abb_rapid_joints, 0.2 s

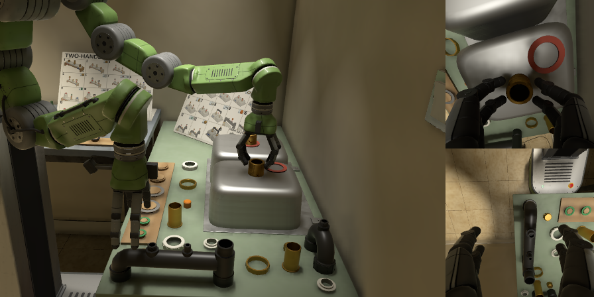R joints 31 -38 55 99 112 157 -9, 314 -336 176, 0 0 -100, 0 100 0, 126, tips 18 -74 147, 18 74 147, -18 74 147, -18 -74 147. L joints -19 34 21 46 136 124 -41, 611 16 168, 0 0 -100, 96 -28 0, 47, tips 18 32 147, 18 -32 147, -18 -31 146, -18 31 147. Torso joints 723. Base. Camera 466 -1030 637, 4 92 -38, 100 -2 5
T_ROB_R: MoveAbsJ [30.9,-38.1,55.1,99.1,112.2,157.0,-8.7], vmax, fine, tool0;
T_ROB_R: g_MoveTo 126.1;
T_ROB_R: Set_thumb [18.4,-73.8,146.7];
T_ROB_R: Set_index [18.4,73.6,146.7];
T_ROB_R: Set_middle [-18.4,73.6,146.7];
T_ROB_R: Set_ring [-18.4,-73.6,146.7];
T_ROB_L: MoveAbsJ [-18.8,34.0,20.6,45.6,136.5,124.4,-40.9], vmax, fine, tool0;
T_ROB_L: g_MoveTo 47.3;
T_ROB_L: Set_thumb [18.3,31.5,146.9];
T_ROB_L: Set_index [18.4,-31.7,146.8];
T_ROB_L: Set_middle [-18.4,-31.1,146.0];
T_ROB_L: Set_ring [-18.4,31.2,146.7];
Set_torso [723.1];
Set_base [0.0,0.0,0.0];

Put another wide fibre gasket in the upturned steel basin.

T_ROB_L: MoveAbsJ [-18.8,33.7,23.2,45.6,134.0,128.4,-43.3], vmax, fine, tool0;
T_ROB_L: g_MoveTo 46.4;
T_ROB_L: Set_thumb [18.3,31.3,146.9];
T_ROB_L: Set_index [18.4,-31.9,147.0];
T_ROB_L: Set_middle [-18.4,-31.0,147.2];
T_ROB_L: Set_ring [-18.4,30.9,146.7];
Set_base [-0.1,0.0,0.0];
